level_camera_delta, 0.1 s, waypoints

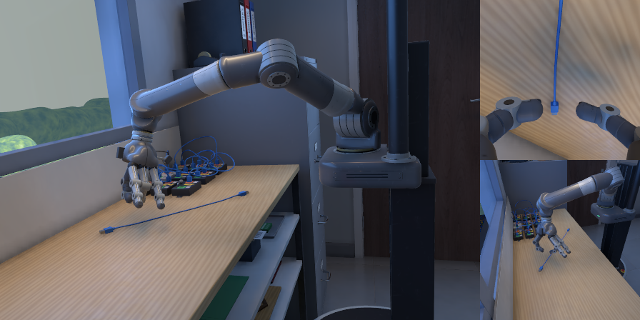R -334 311 1091, -21 95 -24, 58 -8 -81, 38, tips 0 -32 158, 30 124 157, 0 29 160, -30 123 158. Base. Camera 378, -2 19 98, 100 9 0

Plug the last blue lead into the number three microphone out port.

R471510485499500501501t500500500i500500501m500501500r500503498 B500500500
